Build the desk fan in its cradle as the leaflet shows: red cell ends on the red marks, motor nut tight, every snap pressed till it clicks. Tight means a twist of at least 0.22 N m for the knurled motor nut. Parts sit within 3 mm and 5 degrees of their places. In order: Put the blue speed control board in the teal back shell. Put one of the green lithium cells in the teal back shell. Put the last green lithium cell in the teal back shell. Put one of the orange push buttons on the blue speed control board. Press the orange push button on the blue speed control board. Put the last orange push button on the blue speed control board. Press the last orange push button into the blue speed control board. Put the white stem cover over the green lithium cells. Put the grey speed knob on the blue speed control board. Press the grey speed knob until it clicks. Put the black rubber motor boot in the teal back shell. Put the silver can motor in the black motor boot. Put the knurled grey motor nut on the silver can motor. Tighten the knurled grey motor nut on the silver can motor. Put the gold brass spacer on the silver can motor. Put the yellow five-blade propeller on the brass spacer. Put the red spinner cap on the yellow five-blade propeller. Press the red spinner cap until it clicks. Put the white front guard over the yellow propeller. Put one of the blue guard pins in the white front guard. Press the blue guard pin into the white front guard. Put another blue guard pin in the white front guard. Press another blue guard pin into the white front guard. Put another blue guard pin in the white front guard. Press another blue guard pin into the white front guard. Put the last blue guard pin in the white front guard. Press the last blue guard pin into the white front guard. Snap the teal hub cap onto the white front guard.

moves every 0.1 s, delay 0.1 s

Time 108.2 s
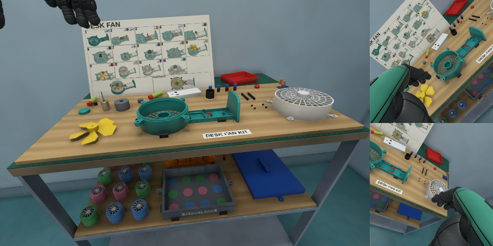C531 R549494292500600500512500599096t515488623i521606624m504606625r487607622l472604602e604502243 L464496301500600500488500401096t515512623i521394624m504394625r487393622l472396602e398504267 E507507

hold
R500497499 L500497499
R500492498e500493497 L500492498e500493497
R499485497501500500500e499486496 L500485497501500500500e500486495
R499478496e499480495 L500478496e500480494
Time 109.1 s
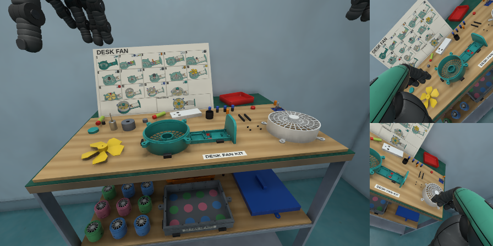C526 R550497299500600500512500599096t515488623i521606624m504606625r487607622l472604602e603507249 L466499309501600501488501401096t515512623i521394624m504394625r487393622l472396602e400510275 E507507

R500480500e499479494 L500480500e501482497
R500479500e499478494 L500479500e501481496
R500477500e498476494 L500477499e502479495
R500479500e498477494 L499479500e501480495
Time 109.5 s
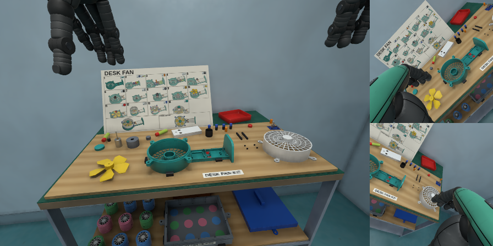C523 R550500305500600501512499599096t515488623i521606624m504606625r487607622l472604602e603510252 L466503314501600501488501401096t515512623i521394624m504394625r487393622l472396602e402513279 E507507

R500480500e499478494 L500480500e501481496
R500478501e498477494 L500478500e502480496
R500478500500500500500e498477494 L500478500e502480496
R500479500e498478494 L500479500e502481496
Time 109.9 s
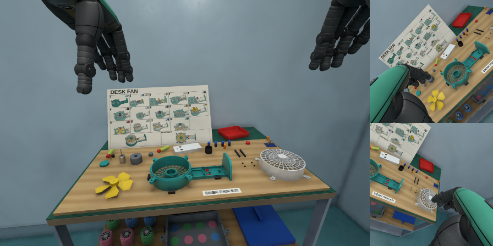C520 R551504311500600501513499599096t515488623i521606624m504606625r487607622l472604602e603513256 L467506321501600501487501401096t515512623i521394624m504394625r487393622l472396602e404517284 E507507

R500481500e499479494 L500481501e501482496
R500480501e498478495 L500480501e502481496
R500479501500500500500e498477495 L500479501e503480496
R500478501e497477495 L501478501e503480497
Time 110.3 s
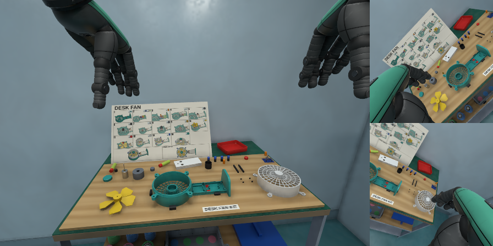C517 R552508318500600501513499599096t515488623i521606624m504606625r487607622l472604602e603516260 L468510327501600501487501401096t515512623i521394624m504394625r487393622l472396602e405521288 E507507

R500479501e497478496 L501479501e504481497
R500481502499500500500e497479496 L500481501e503482497
R500483502e498481497 L500483501499500500500e502483497
R500487502e500483496 L500487502e500484496
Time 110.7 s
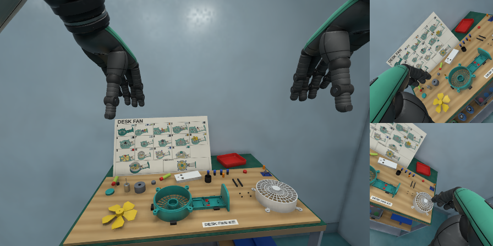C514 R553510323500600500513500599096t515488623i521606624m504606625r487607622l472604602e602518263 L469513333501600501487501401096t515512623i521394624m504394625r487393622l472396602e407524292 E507507

R500492501e501489497 L500492502e499489497
R501498501e501497499 L500498501
hold
hold
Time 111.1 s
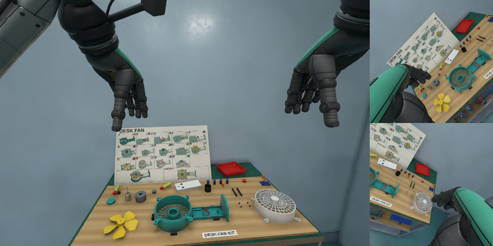C513 R553514326500600500513500599096t515488623i521606624m504606625r487607622l472604602e603520265 L469516336501600500487500401096t515512623i521394624m504394625r487393622l472396602e407527294 E507507

hold
hold
hold
R500503500e500505503 L500503500e501504501
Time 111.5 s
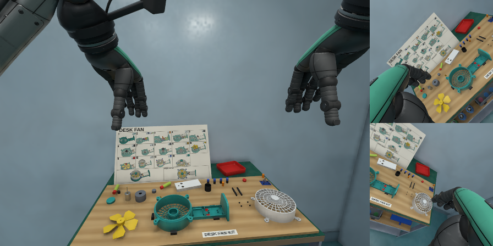C513 R553513326500600500513500599096t515488623i521606624m504606625r487607622l472604602e603520265 L469516336501600500487500401096t515512623i521394624m504394625r487393622l472396602e407527294 E507507

R500512501499500500500e500515506 L500512502e500511503
R500520502e500523509 L500519502499500500500e499517504
R500520502e500525509 L500519501e499518504
R500510499e499516506 L500510499e499510502
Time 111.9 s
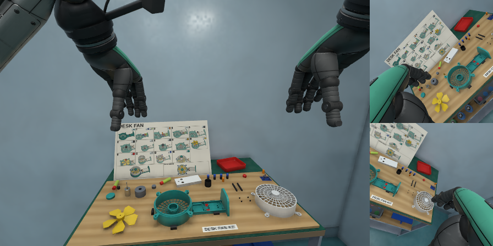C515 R553514324500600499513501599096t515488623i521606624m504606625r487607622l472604602e603521265 L469516333501600499487499401096t515512623i521394624m504394625r487393622l472396602e406526292 E507507

R500501496501500500500e500507502 L500502497501500500500
Re500500500
hold
hold
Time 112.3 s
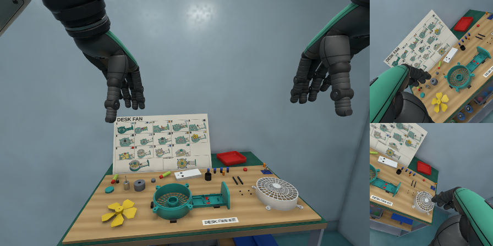C515 R553512322500600500513500599096t515488623i521606624m504606625r487607622l472604602e602521265 L469514332501600500487500401096t515512623i521394624m504394625r487393622l472396602e406525291 E507507

hold
hold
B502500501
B506499502
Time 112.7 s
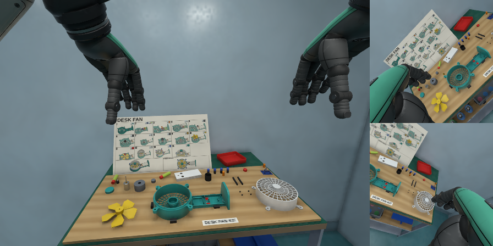C515 R553512322500600500513500599096t515488623i521606624m504606625r487607622l472604602e603521264 L469514332501600500487500401096t515512623i521394624m504394625r487393622l472396602e406525291 E507507

B510497504
B515496506
B520495509
B525494510
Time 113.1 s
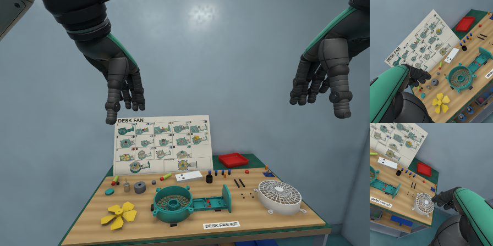C515 R553512322500600500513500599096t515488623i521606624m504606625r487607622l472604602e602521265 L469514332501600500487500401096t515512623i521394624m504394625r487393622l472396602e406525291 E507507

B529493512
B532493513
B535492515
B538491516
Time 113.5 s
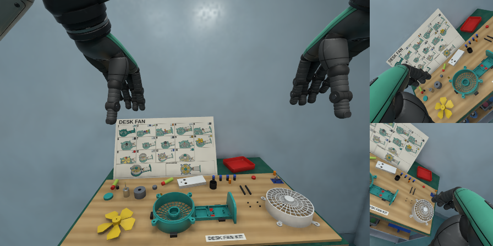C515 R553512322500600500513500599096t515488623i521606624m504606625r487607622l472604602e603521265 L469514332501600500487500401096t515512623i521394624m504394625r487393622l472396602e406525291 E507507

B541491517
B543491518
B544490518
B544489519
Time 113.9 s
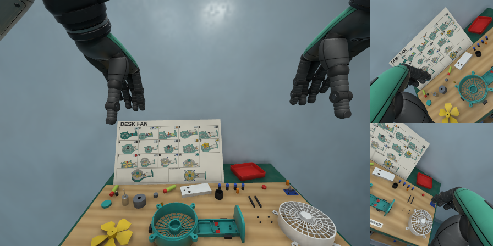C515 R553512322500600500513500599096t515488623i521606624m504606625r487607622l472604602e603521264 L469514332501600500487500401096t515512623i521394624m504394625r487393622l472396602e406525291 E507507

B543490518
B543490518
L499499499 B542491517
B541491517
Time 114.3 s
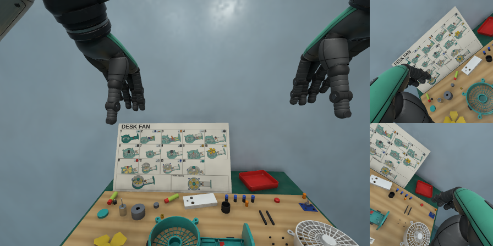C515 R553512322500600500513500599096t515488623i521606624m504606625r487607622l472604602e602521264 L469514332501600500487500401096t515512623i521394624m504394625r487393622l472396602e406525291 E507507

B538492516
B535491515
B531492513
B528493512
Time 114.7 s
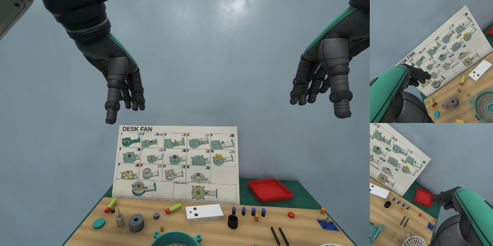C515 R553512322500600499513501599096t515488623i521606624m504606625r487607622l472604602e602521264 L469514332501600500487500401096t515512623i521394624m504394625r487393622l472396602e406525290 E507507

B524495510
B519496508
B514497506
B510497504
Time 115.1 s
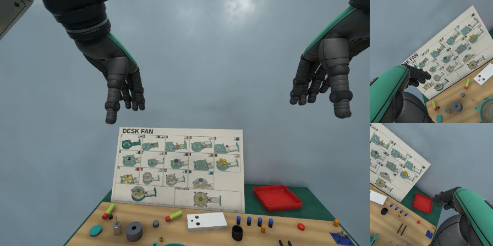C515 R553512322500600499513501599096t515488623i521606624m504606625r487607622l472604602e602521264 L469514332501600500487500401096t515512623i521394624m504394625r487393622l472396602e406524290 E507507

hold
hold
hold
hold
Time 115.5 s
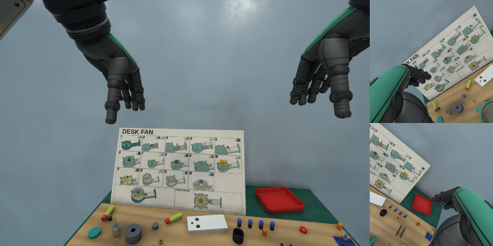C515 R553512322500600500513500599096t515488623i521606624m504606625r487607622l472604602e602521264 L469514332501600500487500401096t515512623i521394624m504394625r487393622l472396602e406525291 E507507

hold
hold
hold
hold
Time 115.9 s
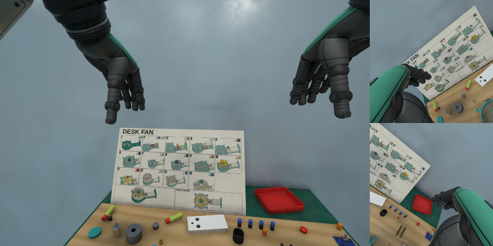C515 R553512322500600500513500599096t515488623i521606624m504606625r487607622l472604602e602521264 L469514332501600500487500401096t515512623i521394624m504394625r487393622l472396602e406525291 E507507

hold
hold
hold
E499505
E494526
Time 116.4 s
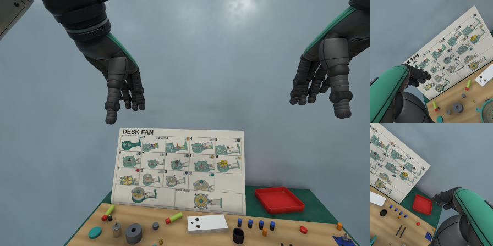C515 R553512322500600500513500599096t515488623i521606624m504606625r487607622l472604602e603521264 L469514332501600500487500401096t515512623i521394624m504394625r487393622l472396602e406525291 E507507

E487558
E480590
E477609
E477606
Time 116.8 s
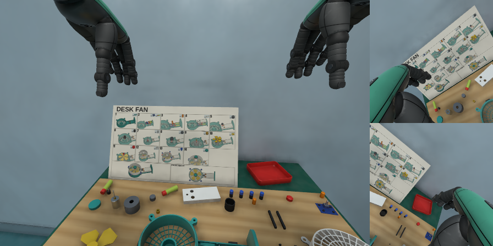C529 R548507325500600500508500600096t515488623i521606624m504606625r487607622l472604602e601516270 L464509331501600500492500400096t515512623i521394624m504394625r487393622l472396602e403520287 E504520

E482583
hold
hold
hold
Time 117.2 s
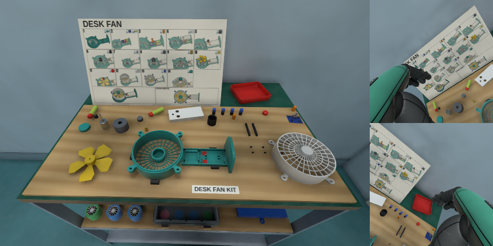C548 R541501331500600500501500600096t515488623i521606624m504606625r487607622l472604602e597509280 L456503330501600500499500400096t515512623i521394624m504394625r487393622l472396602e399513282 E500539

hold
hold
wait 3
R497501500500499502500
R493503499499498505500
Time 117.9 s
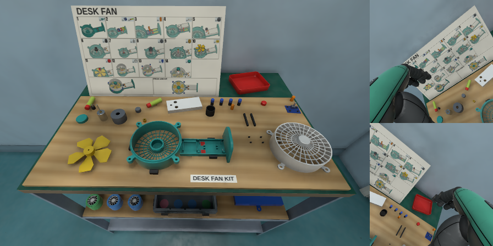C549 R541500331500600500501500600096t515488623i521606624m504606625r487607622l472604602e597509280 L456502330501600500500500400096t515512623i521394624m504394625r487393622l472396602e399513282 E500540

R487506498498497508500
R481508497496496512500
R474510495494496516500e503511502
R469510493492495521500e505513501
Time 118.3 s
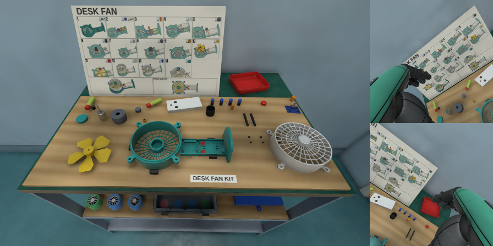C549 R534503330487599496496504600096t515488623i521606624m504606625r487607622l472604602e598513281 L456502330501600500500500400096t515512623i521394624m504394625r487393622l472396602e399513282 E500540

R465509488490495525500e505517503
R462506483487495529500e506522502
R461501478482495533500e505522502
R462493474478496536500e508524499
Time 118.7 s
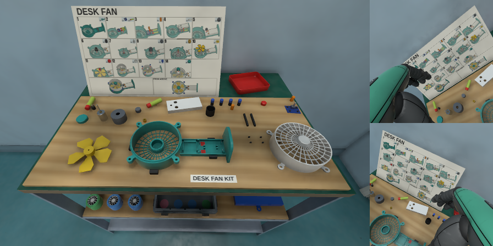C549 R518506324454587479485516598096t515488623i521606624m504606625r487607622l472604602e600520282 L456503331501600500500500400096t515512623i521394624m504394625r487393622l472396602e399513282 E500540

R468484471473498538500e509525497
R479474470468499540500e511526494
R491462473464500541500e514527490
R503455477459501542500e516527486
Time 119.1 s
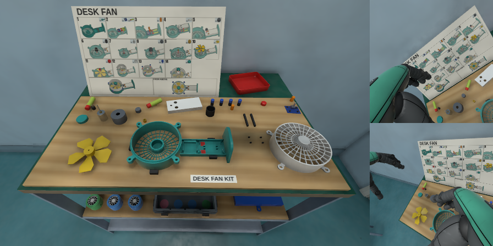C549 R505497312421539453468539586096t515488623i521606624m504606625r487607622l472604602e604530280 L456503331501600500500500400096t515512623i521394624m504394625r487393622l472396602e399513282 E500540

R514448483454501541500e516526484
R525444491449499541500e516524481
R535445500446497541500e516523479
R544449510443496540500
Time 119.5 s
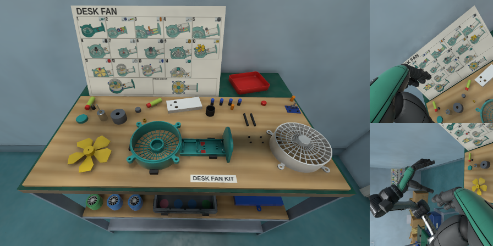C549 R511473306421459455440560553096t515488623i521606624m504606625r487607622l472604602e610539273 L456503331501600500500500400096t515512623i521394624m504394625r487393622l472396602e399513282 E500540

R551457520440493539500
R556467528438490539500
R557480536437488538500
R555493541437486539500
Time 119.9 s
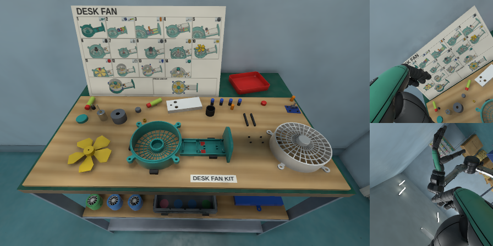C549 R533455317461409510408540500096t515488623i521606624m504606625r487607622l472604602e616546263 L456502330501600500500500400096t515512623i521394624m504394625r487393622l472396602e399513282 E500540

R551503543438485540500
R545514544439484542500
R537526541440484542500
R527541536440483541500e502509490
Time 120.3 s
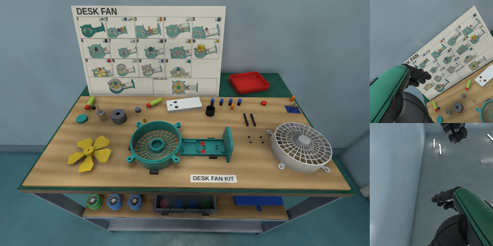C549 R554458337497438578408471473096t515488623i521606624m504606625r487607622l472604602e619549255 L456502330501600500500500400096t515512623i521394624m504394625r487393622l472396602e399513282 E500540

R518552528441484539500e501511491
R507561518442484536500e501511491
R499564506444486534500e501508491
R493567496446488529500e502507490
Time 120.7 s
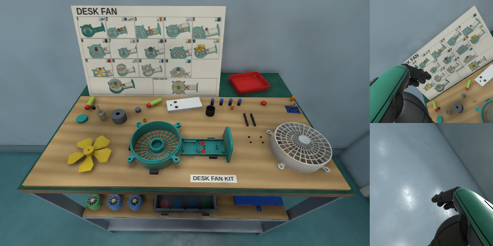C549 R560482348490513599443418505096t515488623i521606624m504606625r487607622l472604602e620552251 L456502331501600500500500400096t515512623i521394624m504394625r487393622l472396602e399513282 E500540

R495569490450493520500e502505489
R504572490455499509500e503502487
R514574489460504499500e504499485
R519572487464505492500e505497485
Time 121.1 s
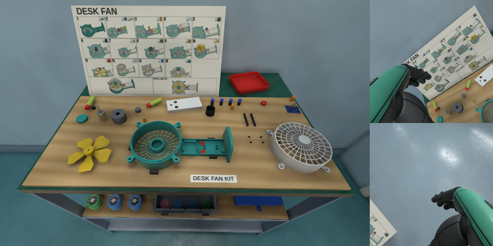C549 R559513343475567570462427557096t515488623i521606624m504606625r487607622l472604602e621555246 L456502331501600500500500400096t515512623i521394624m504394625r487393622l472396602e399513282 E500540

R520565482467504490500e505495487
R519557479470503490500e504494489
R517549476473502491500
R515540475477501492500
